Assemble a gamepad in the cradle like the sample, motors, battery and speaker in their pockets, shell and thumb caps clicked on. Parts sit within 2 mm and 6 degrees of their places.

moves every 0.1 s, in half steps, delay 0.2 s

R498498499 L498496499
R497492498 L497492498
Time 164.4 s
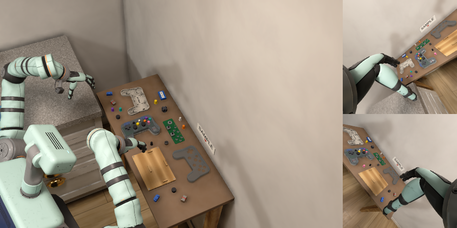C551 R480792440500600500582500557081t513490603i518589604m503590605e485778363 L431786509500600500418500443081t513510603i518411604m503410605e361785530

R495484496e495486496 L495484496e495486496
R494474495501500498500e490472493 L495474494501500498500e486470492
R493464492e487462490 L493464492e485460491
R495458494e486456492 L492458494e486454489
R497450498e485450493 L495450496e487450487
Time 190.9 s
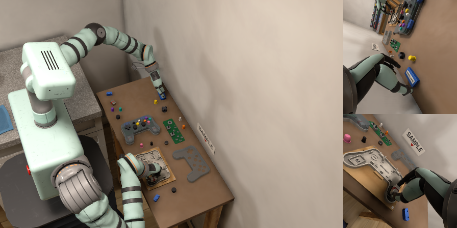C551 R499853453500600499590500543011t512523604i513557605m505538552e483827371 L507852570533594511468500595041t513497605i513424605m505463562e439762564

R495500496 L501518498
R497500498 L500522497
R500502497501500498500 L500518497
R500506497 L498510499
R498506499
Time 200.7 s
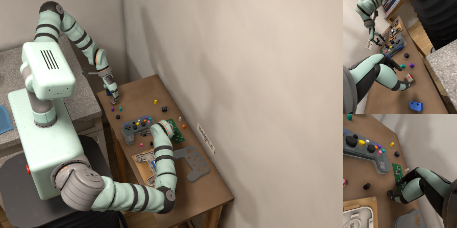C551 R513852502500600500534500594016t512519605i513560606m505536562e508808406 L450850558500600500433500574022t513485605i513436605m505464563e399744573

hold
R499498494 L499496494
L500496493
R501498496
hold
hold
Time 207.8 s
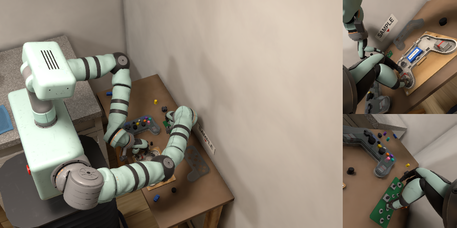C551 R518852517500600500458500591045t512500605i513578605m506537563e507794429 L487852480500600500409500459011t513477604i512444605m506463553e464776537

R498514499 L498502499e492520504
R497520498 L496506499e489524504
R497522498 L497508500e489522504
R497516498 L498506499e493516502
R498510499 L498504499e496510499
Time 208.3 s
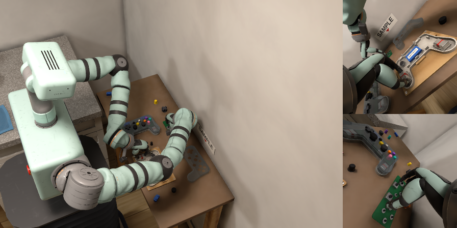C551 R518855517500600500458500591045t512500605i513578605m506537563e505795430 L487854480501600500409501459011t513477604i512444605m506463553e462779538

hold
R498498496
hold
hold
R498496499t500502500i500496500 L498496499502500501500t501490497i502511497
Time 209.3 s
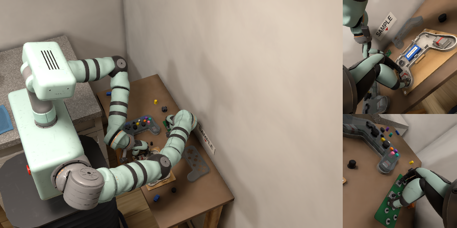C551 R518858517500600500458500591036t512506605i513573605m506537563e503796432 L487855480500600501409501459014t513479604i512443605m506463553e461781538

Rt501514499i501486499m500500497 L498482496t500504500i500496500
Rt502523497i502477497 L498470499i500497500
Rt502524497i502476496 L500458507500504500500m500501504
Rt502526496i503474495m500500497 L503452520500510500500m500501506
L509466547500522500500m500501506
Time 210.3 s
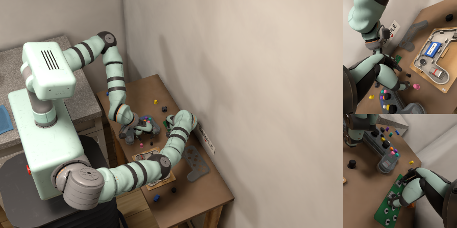C551 R518858517500600500458500591033t513507605i512569605m506537555e503796432 L493845504500600501400500494022t512484604i512437605m506464562e444762560

R498484496t501520497i502480497 L529496620499560502500e462430516
R498470496t501519497i502481497m500501498 L529496616499556502500e505432491
R499450494t501518498 L528494605498550499500e528448474
R497436490i502482497 L524492587498542499500e536472472
R490452474t501516499i502483498 L513498553499528502500
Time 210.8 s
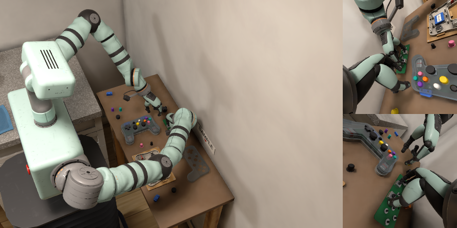C551 R518852517500600500458500591034t513507604i513569605m506538553e506794429 L501845537501600500411501546022t512484604i512436605m506464562e437744564

R479474451t500515499i501485498 L505500524502514501500
R467490419501500498500 L498500506502506501500
R457496391t501518498i501483498
R453498378501500498500t501519498
R453498378500500497500
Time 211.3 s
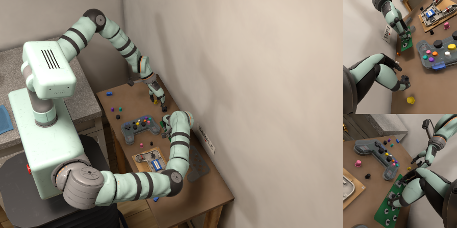C551 R512846501502600501458500591035t512507605i513569605m506538552e515796408 L503845546500600500419500559022t512484604i512436605m506464562e441743561

R453500383500498497500t501518498
R456500396
R467502424500500500500
R481506455
R491512478t501517499
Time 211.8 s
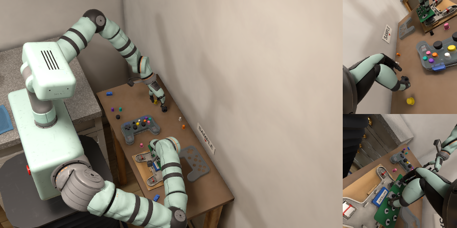C551 R502846474505600502458500591034t512507604i513569605m506538552e516797382 L503845545500600500419500558022t512484604i512436605m506464562e441743561

R496516492
R498510499
Rt501519498
Rt502523497i502479497
Rt502524497i502477496
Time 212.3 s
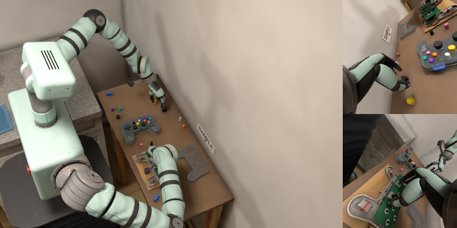C551 R500849470505600502458500591034t512507605i513569605m506538552e514799377 L503846545500600500419500558022t512484604i512436605m506464562e441743561

hold
Rt501522497i502478496
Rt501521497i502479496
R499496502t501520498i502480497
hold
Rt501519498i502482497
Rt501521497i502481497
Ri501480497
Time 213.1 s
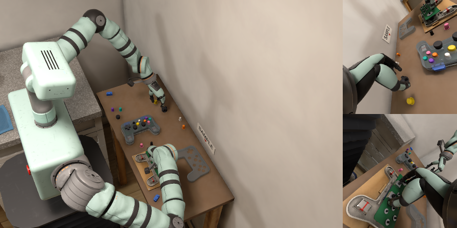C551 R500849470505600502458500591034t512507605i513569605m506538552e514799377 L503846545500600500419500558022t512484604i512436605m506464562e441743561

R498498499t501522497i501479497 L506500502
R498500499499500504500t501520498i501480497e496508502 L519502505
R498502499498500506500t501519498i502481497 L530508508
Rt501518498i502482497 L537516511
R498502499t501517498 L531518509
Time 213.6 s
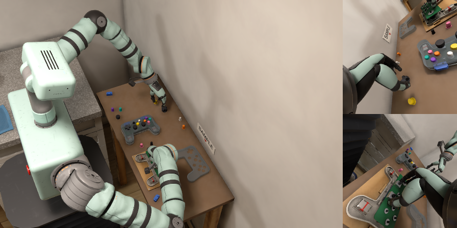C551 R500849470503600501458500591034t512507605i512569605m506538552e514800377 L506846546500600500419500558022t512484604i512436605m506464562e444746559

R498504499i502483498 L515512504e510528497
R497506498t501516498i502484498 L502504501
R497508498t501516499
R498512499i501485498 L497498498
R498510499
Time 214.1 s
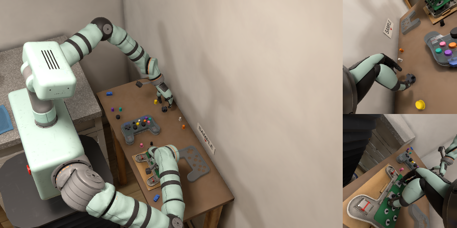C551 R500851470502600501458500591035t512507604i513569605m506538552e513800377 L511850548500600500419500558022t512484604i512436605m506464562e447751558

R498506499t501518498i501484498
hold
Rt501519498i502482498
hold
Rt501517499i502483498
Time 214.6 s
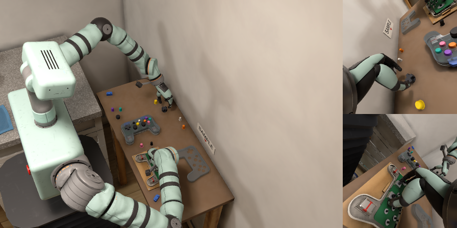C551 R500854470502600501458500591034t512507604i513569605m506538552e512801377 L511850548500600500419500558022t512484604i512436605m506464562e447751558

hold
Rt501519498
Rt501521498i501481497 L497496500
Rt501523497i501478496
hold
L497498498
Rt501521498i502480497
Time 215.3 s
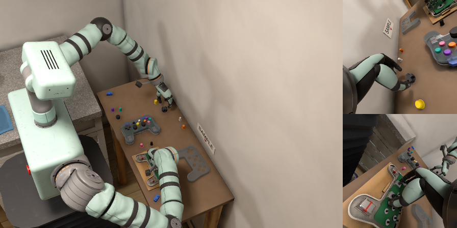C551 R500853470502600501458500591034t512507605i512569605m506538552e512801377 L511850548500600500419500558022t512484604i512436605m506464562e447751558

Rt501518498i502482497 L498500499
R501498498t501517499i502483498 L498512499
R502498497t501516499i502484498 L498524496t500497500i500503500
R501496498500498500500t501515499i502485499 L500526497t500495500i500505500
R498498499t500511499i501489499 L498522499i500505500
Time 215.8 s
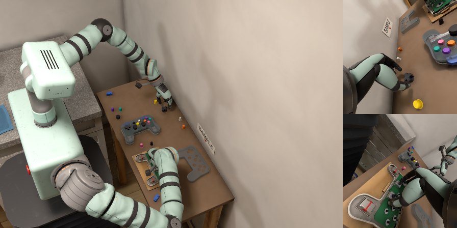C551 R500854470502600501458500591035t512506605i512569605m506538552e512801377 L511854548500600500419500558021t512484604i512437605m506464562e447753558

Rt500504500i500496500 L498512499t500496500i500506500
Rt500499500i499500500 L498502499t500497500i500506500
Rt500499500i500501500 Lt500497500
Rt500499500i500502500 Lt501499500i501503499
R498496499t500498500i500502500 L498486499t501494499i502507498m500500499
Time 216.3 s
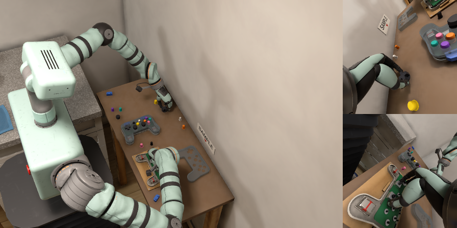C551 R500854470502600501457500590037t512505605i512571605m506538552e512801377 L511857548500600500419500558013t512479604i512443606m506464562e448757558

R498492499t500495500i500507500m500500501 L498470499t501489497i502511496m500500497
R498482499i500506500m500499505 L498452499498502499500t500488497i501511497
R498470499t501499500i501504500 L496446492t501487497i501511497m500500497
R498462499m500500505 L492462471500506500500m500500497
R499462494500502500500m500500505 L489482446500512500500t501488497
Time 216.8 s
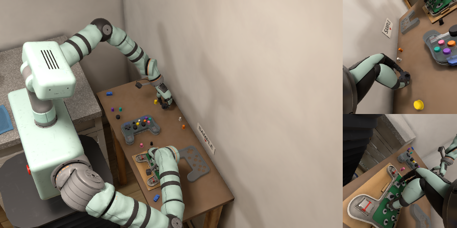C551 R500850470502600501457500590045t512500605i512577605m506537556e513799377 L511849548501600500419501559012t513479604i513445605m506464559e446749559

R509474482499508502500 L485494415500518500500m500500497
R518488466500516503500t500502500i500498500m499499503 L480496389500524500500
R532496442502526501500t500508500i500492500 L476496373500528500500
R544498420500536500500t500511500i500489500m500500501 L474496366500530500500m500500498
R551498408499542502500t500511500i500489500 L474496366499530502500
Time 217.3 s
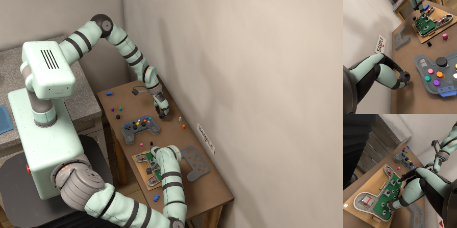C551 R505845463501600501469500595039t513504605i513575606m505536562e513795368 L507847523501600500432500573011t513478604i513445605m506464555e450745555

R552498406499542502500t500509500i500489500 L474498369499530502500
R546498417500538500500t500509500i500488500 L475498378500528500500m500499499
R538500434500530500500t500508500i500494500 L479498390500524500500
R523500460499520502500t500502500 L483502421500518500500
R510502480497510500500t500503499i500493499m500500499 L490508454498512499500
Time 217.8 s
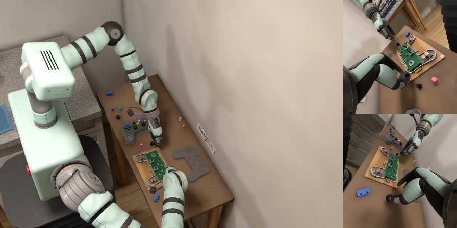C551 R518845440500600501504499600016t513518605i513558606m506537562e505787346 L500847489500600501453499588012t513478604i513445605m506463553e461745542

R504500495498504499500t500501500i500498500m499500500 L495508481
R499498502t500502500i500498500 L495506496
Rt500507499i501495499m500500499 L496502502
Rt499500500i500501500m500500501
Rt500501500
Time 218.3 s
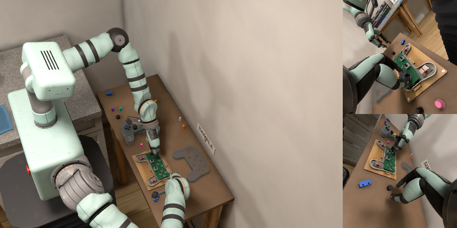C551 R520846437500600500509500600011t513522604i513554605m505537562e504786344 L499849482501600500458500591012t513478604i513445605m506463553e464747539

Rm500500501
hold
hold
R496496502 L498498503
R495496504 L496498505
hold
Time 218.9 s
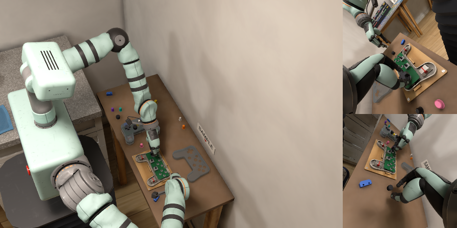C551 R520846437500600500509500600011t513523604i513555605m505537563e504786344 L499849482501600500458500591012t513478604i513445605m506463553e464747539

hold
hold
R499498502 L498498499
L500498497498500499500
L500498497
L500500500
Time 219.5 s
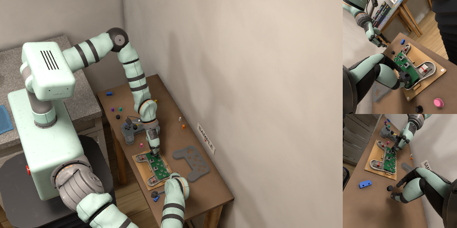C551 R520846437500600500509500600011t513523604i513555605m505537563e504786345 L499849483501600500458500591012t513478604i513445605m506463553e464748540

L497502500
L497506500
L497506500
L497504500
hold
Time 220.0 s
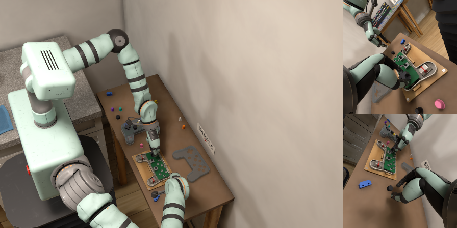C551 R520846438500600500509500600011t513523604i513555605m505537563e504786345 L499851482501600499458501591012t513478604i513445605m506463553e464750540

hold
hold
Lt501494499i501506499
Lt501500500i500501500
Lt500501500i500499500
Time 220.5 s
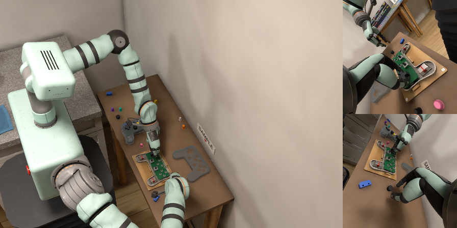C551 R520846438500600500509500600011t513523604i513555605m505537563e504786345 L499851482501600499458501591012t513478604i513444605m506463553e464750540

L497496500t500502500i500499500
L497494500t499502500i500498500
Lt500503500i500497500
R495496506 L497486500
R491496518 L497478500i500497500m500501504
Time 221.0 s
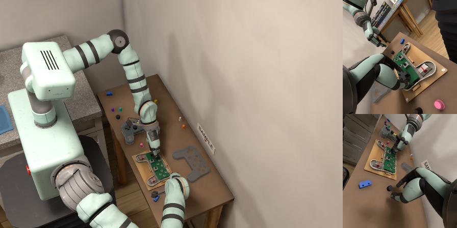C551 R520846438500600500509500600011t513523604i513555605m505537563e504786345 L499851482501600499458501591017t513481604i513441605m506463553e464750540

R481496544 L498474503t500501500m500500505
R471498571 L497476508m500500506
R462498595 L498486526500498500500m500500505
R459496610e523560598 L498494549500494500500t500497500i500504500m499500505
R455496617 L499496580500492500500m499500503
